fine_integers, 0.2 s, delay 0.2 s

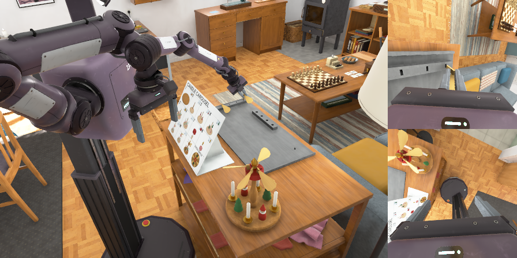R 292 -163 1242, 0 0 -100, -50 -87 0, 110. L 461 768 845, 40 35 -85, 71 46 53, 11. Base. Camera 556 -730 1651, -23 79 -57, 97 22 -9
29229,-16332,124205,30318,-8093,-19,11000,46105,76785,84488,13303,25108,7642,1053,0,0,0

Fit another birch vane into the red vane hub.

29233,-16308,124207,30333,-8095,-38,11000,45992,76858,84784,13299,25111,7617,863,-4,1,4
